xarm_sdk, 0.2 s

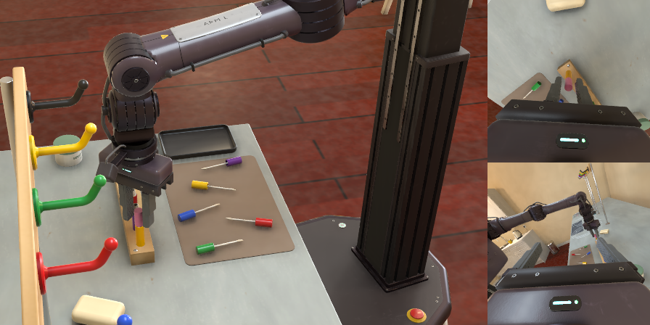R 510 -146 1136, 6 100 -7, 92 -8 -39, 110. L 640 278 869, 1 1 -100, 64 -77 0, 28. Camera 924 1292 1724, -34 -74 -58, -91 40 3
right.set_servo_cartesian([510.0, -145.9, 1136.1, -100.0, -66.4, 5.9])
right.set_gripper_position(850)
left.set_servo_cartesian([640.3, 278.3, 869.1, 180.0, -0.6, 39.5])
left.set_gripper_position(217)

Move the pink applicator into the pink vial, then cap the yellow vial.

right.set_servo_cartesian([509.9, -145.8, 1136.1, -100.1, -66.4, 6.0])
left.set_servo_cartesian([639.8, 278.3, 868.9, 180.0, -0.4, 13.5])
